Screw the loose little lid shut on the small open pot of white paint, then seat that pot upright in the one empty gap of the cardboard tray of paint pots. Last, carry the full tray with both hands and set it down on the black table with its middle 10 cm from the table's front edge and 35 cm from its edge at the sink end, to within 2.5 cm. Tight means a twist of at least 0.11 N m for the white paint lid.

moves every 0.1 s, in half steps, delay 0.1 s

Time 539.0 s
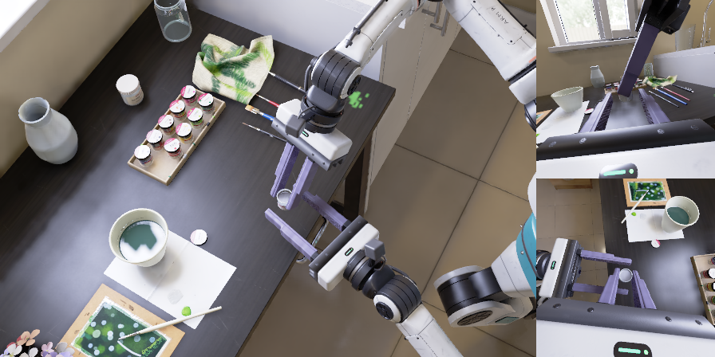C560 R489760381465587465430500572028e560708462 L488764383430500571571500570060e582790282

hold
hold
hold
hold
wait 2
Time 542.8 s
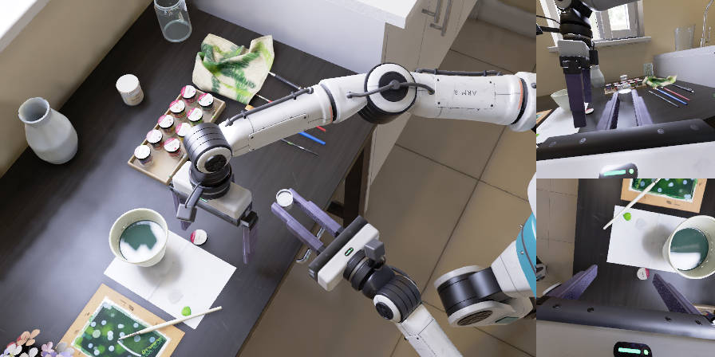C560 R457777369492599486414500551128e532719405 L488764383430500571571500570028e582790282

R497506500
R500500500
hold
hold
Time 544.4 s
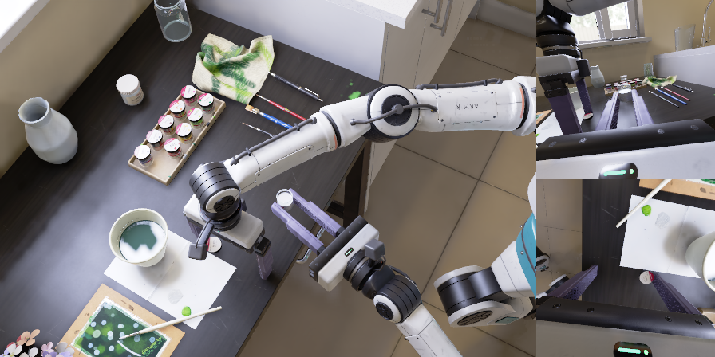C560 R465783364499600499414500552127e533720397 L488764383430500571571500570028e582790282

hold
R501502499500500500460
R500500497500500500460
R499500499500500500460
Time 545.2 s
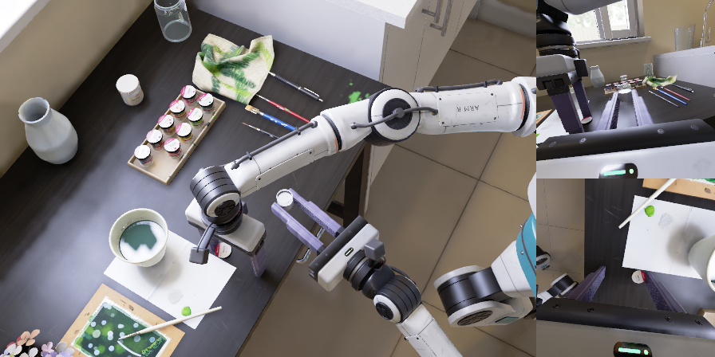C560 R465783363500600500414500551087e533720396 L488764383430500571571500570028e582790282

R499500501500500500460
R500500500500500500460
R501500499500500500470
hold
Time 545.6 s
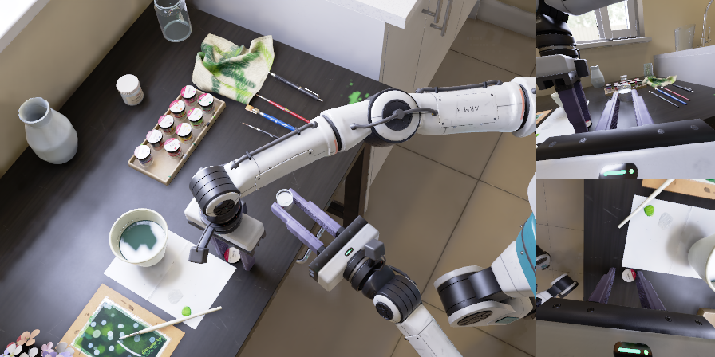C560 R465783363500600500414500551048e533720395 L488764383430500571571500570028e582790282

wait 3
R500500500500500500493
R500500500500500500504
hold
hold
R503480503500480500500
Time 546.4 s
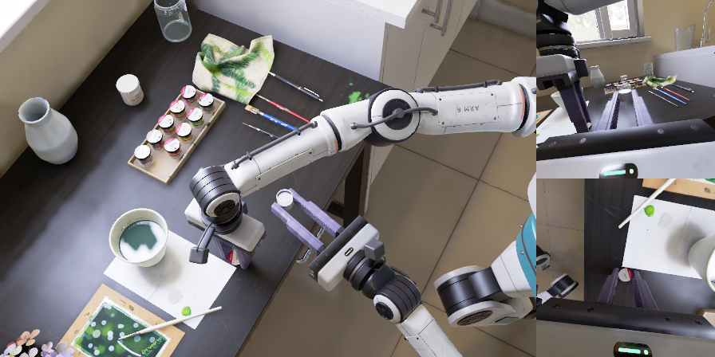C560 R465783363500600500414500551032e533720396 L488764383430500571571500570028e582790282

R507460507500456500500
R513442509499438501500
R516430509500424500500
R517422511500416500500e513458509
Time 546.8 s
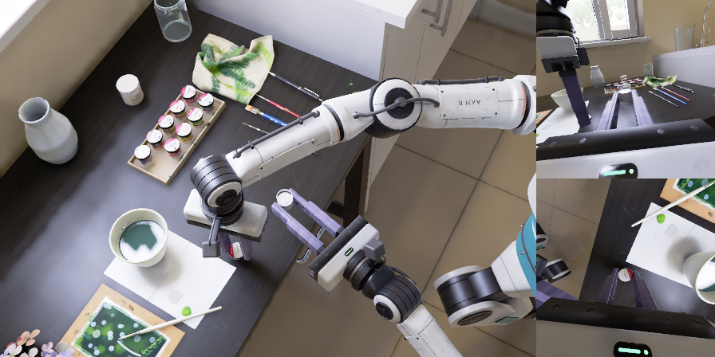C560 R467776364500600500403500524032e534716399 L488764383430500571571500570028e582790282

R520422511500412500500
R525430518501410499500
R528444520501410499500
R532462524500412500500e513468556
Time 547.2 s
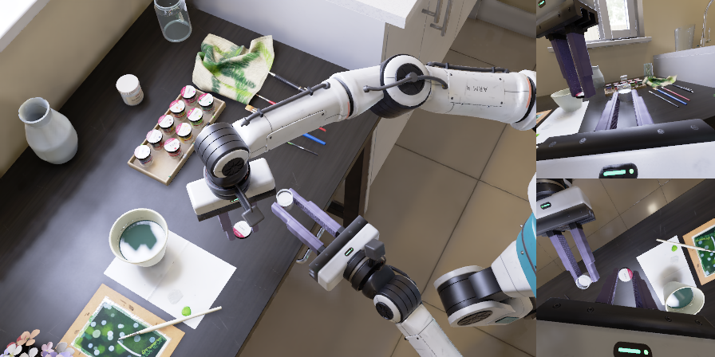C560 R471759367500600500409500458032e536707402 L488764383430500571571500570028e582790282

R538474530500412500500e515470569
R542484531500410500500e515480572
R542486531500410500500e514490567
R541488530501414499500e515496558
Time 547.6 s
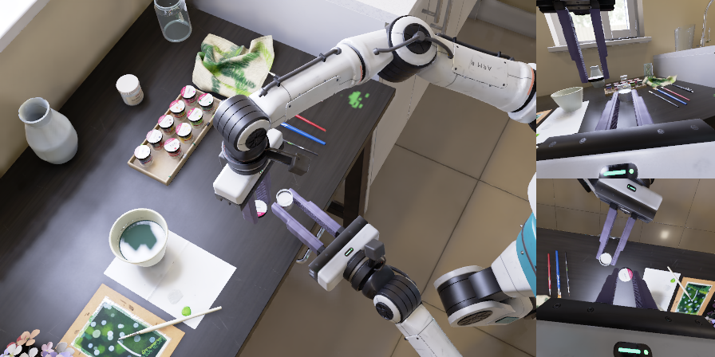C560 R479752374499600500457500410032e539701417 L488764383430500571571500570028e582790282

R539490528501420499500e513498551
R532500524501432499500e511502543
R526512519500446497500
R515526511500468497500
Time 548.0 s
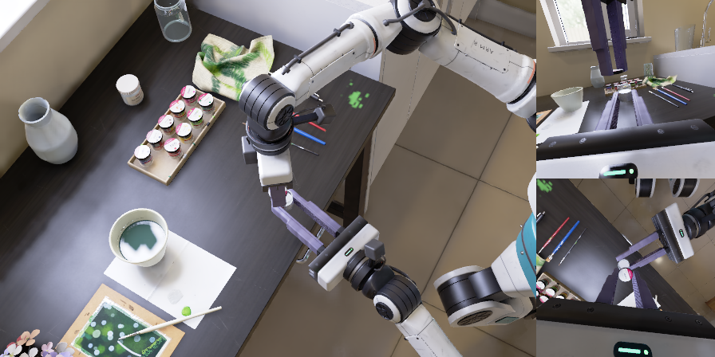C560 R488750380499600500516500401032e542701429 L488764383430500571571500570028e582790282

R504532504
R500522500500498500500
R500508500
hold
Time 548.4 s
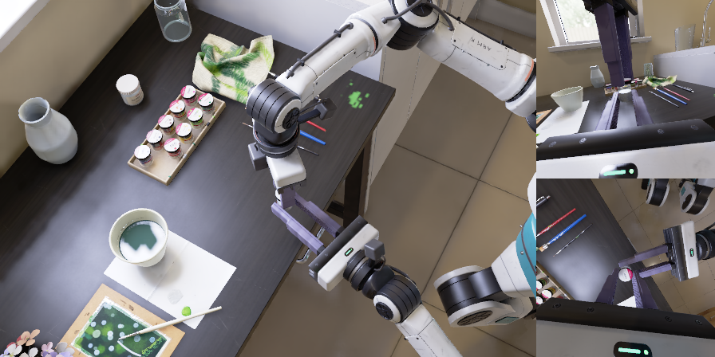C560 R490756381500600500530500405032e542704433 L488764383430500571571500570028e582790282

hold
hold
R501504499
R500506497500502500500
hold
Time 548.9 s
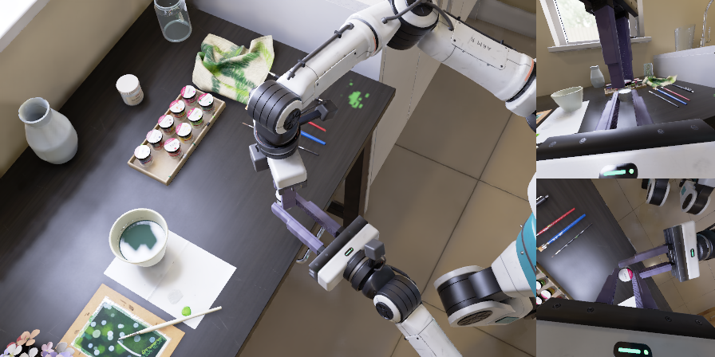C560 R490757381500600500530500405032e542704433 L488764383430500571571500570028e582790282

R500502500500504500500
R500502500500526500500
R500502500499554499500
R500504500499574499500
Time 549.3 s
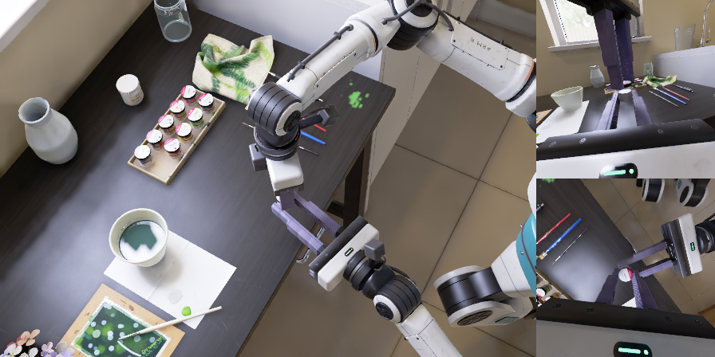C560 R490757381500600500515500401032e542704433 L488764383430500571571500570028e582790282

R500504500500586500500
R500502500500590500500
R500502500500590500500
R500502500500590500500
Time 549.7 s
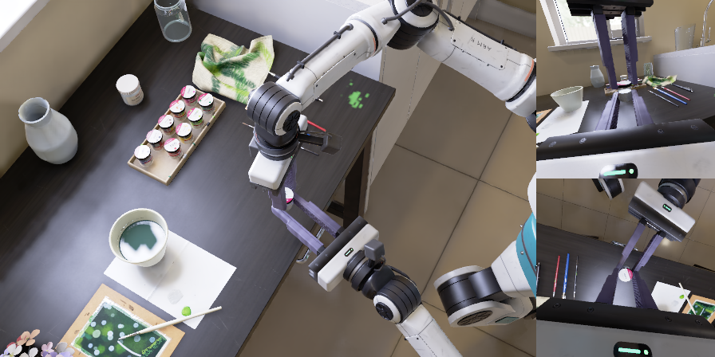C560 R490757381500600500452500412032e542704433 L488764383430500571571500570028e582790282

R500502500500590500500
R500502500501590499500
R500502500501592499500
R500502500500592500500
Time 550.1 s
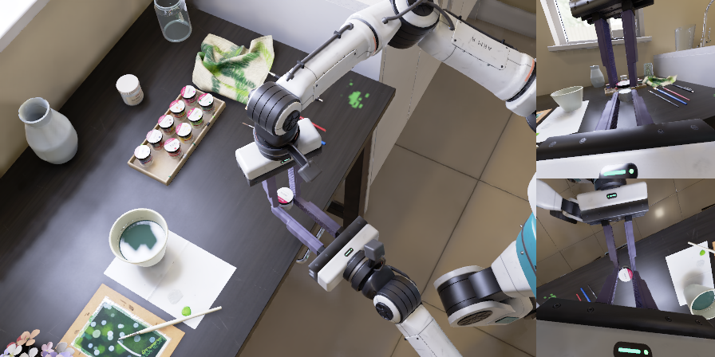C560 R489757381500600500407500463032e543703433 L488764383430500571571499570028e582790282

R501502501500590500500
R500502500501590499500
R500502500500590497500
R500502500499590499500
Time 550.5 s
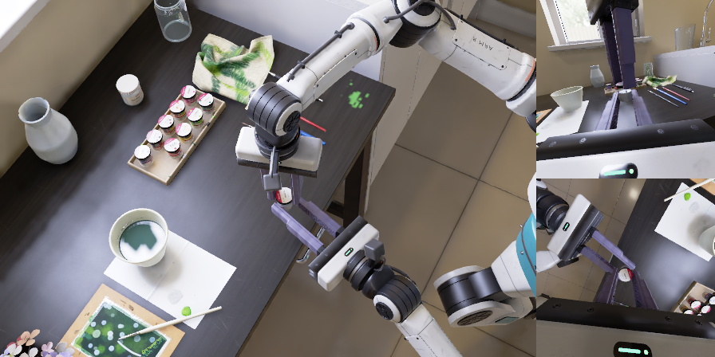C560 R489757381500600500405500532032e543702433 L488764383430501571571499570028e582790282

R500502500500592500500
R501502499501592499500
R501502499500590500500
R500502500500590500500
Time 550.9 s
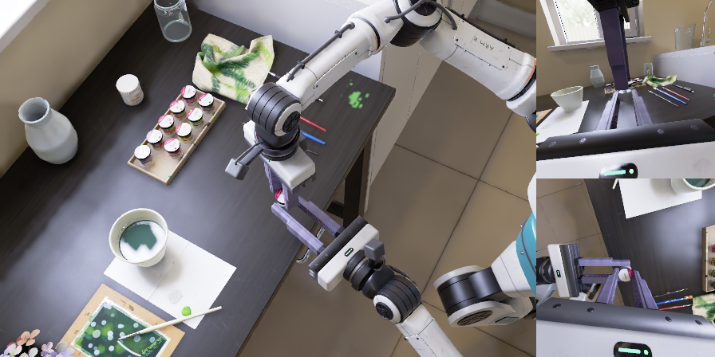C560 R490758381500600500448500585032e543701433 L488764383430500571571500570028e582790282

R500502500499590499500
R500502500500590500500
R500502500500590500500
R501502499500590500500
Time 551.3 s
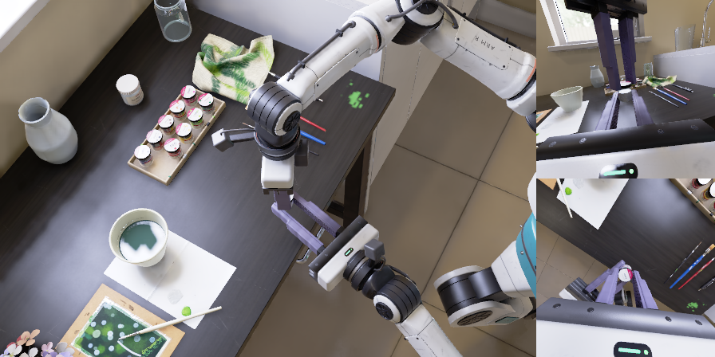C560 R490758381499600500515500599032e544700433 L488764383430500571571499570028e582790282

R500502500501592499500
R500502500501592499500
R500502500500588500500
R500502500500576500500
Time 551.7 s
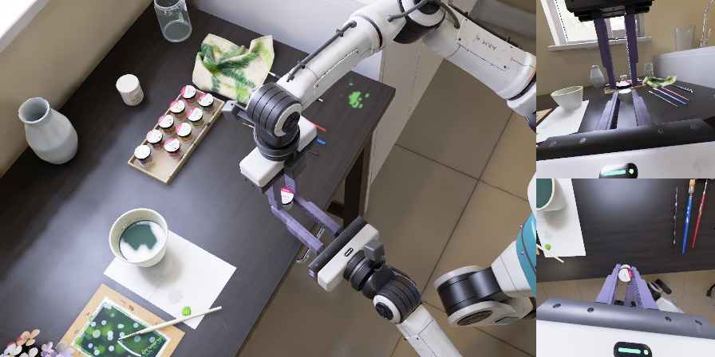C560 R489758381499600500575500566032e544699432 L488764383430500571571499570028e582790282

R500502500500564497500
R500502500501552499500
R500502500500542500500
R501502499500534500500
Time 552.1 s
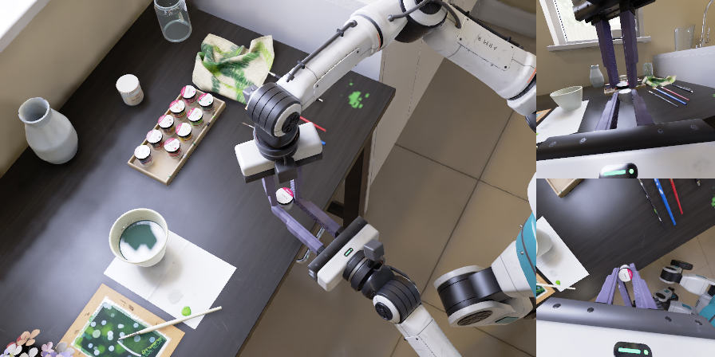C560 R490758381500600500596500527032e545698432 L488764383430501572572499570028e581790282

R500502500499528499500
R500502500500518500500
R500502500500508500500
hold
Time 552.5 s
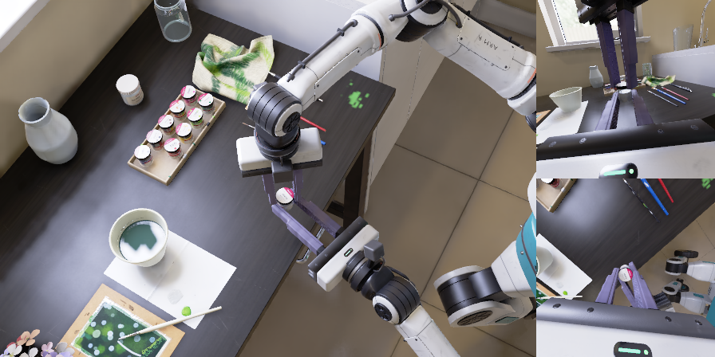C560 R490758381500600500599500512032e545698432 L488764383431500572572500569028e581789281

hold
R500502500500502500517
hold
hold
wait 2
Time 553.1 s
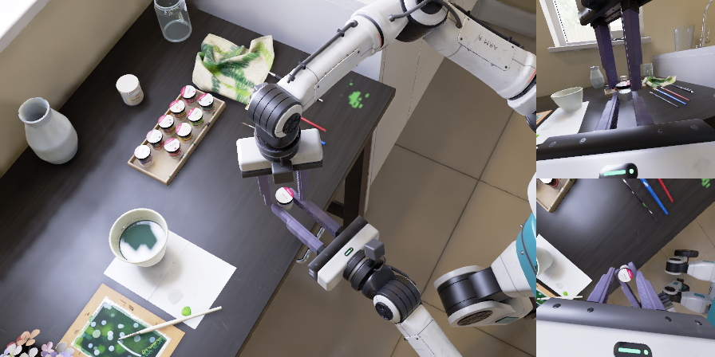C560 R490758381500600500599500511049e545698432 L488763383430500571571500570028e581790282

hold
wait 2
R499496501504484501500
R497494503510466501500
R499494501517448505500
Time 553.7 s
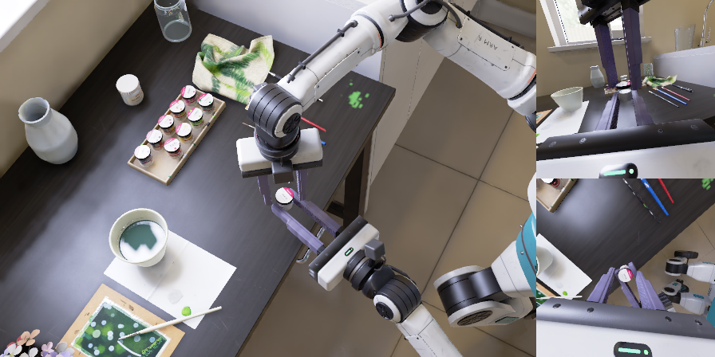C560 R490758381499600501599500516049e545698431 L488764383430500571571500570028e582790282

R499496501522432509500
R499496501523420513500e510486501
R496498502523414519500
R496498502521412522500
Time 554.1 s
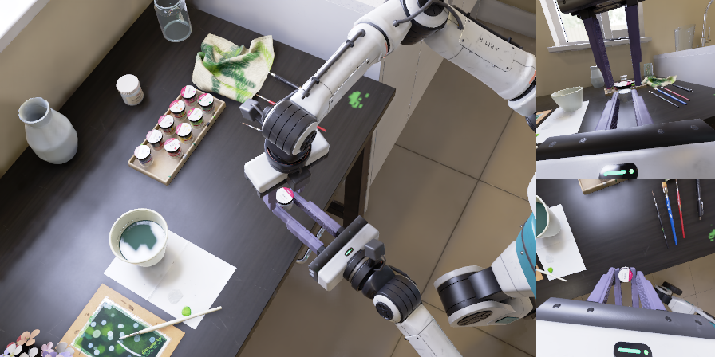C560 R489757382489598514579501561049e545696430 L488764383430500571571500570028e582790282

R496498499516414524500e524500556
R497498497511416527500
R497498497506420525500
R499500499502432521500e531530573
